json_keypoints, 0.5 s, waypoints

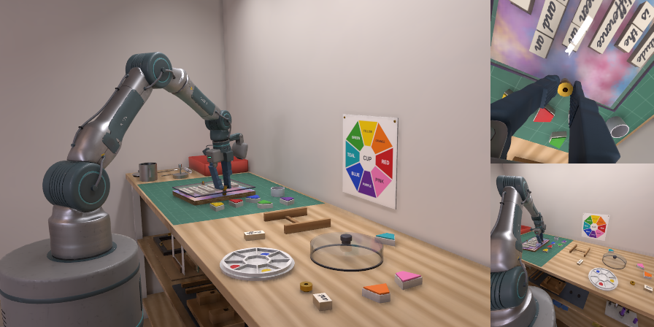R 598 312 54, 10 3 -99, 96 24 10, 23. Base. Camera -107 -1209 414, 45 88 -16, 88 -46 -3
{"arm": {"points": [586.0, 309.1, 173.8, 577.5, 307.1, 52.2, 619.0, 317.5, 56.7]}, "base": [0.0, 0.0, 0.000]}

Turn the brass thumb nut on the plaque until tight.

{"arm": {"points": [586.9, 310.4, 173.1, 583.9, 313.4, 52.0, 608.3, 290.4, 55.5]}, "base": [0.1, -0.1, 0.000]}
